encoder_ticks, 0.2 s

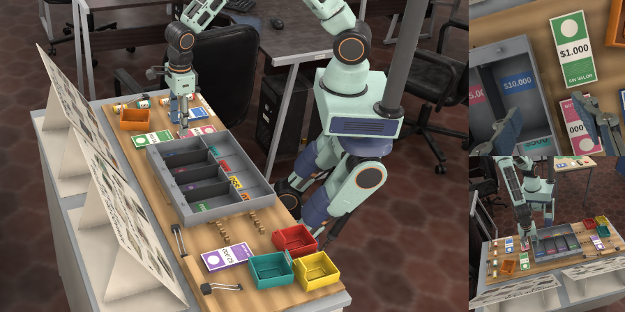R joints 13 42 34 100 -30 47 11, 528 100 113, 0 0 -100, 40 -92 0, 70. Torso joints 385. Base. Camera 453 1570 1103, -5 -80 -60, -100 2 7
2201,2523,2429,3190,1706,2581,2171,70,385,0,0,2048

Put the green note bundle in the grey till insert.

2240,2553,2415,3156,1699,2583,2113,70,385,0,0,2048
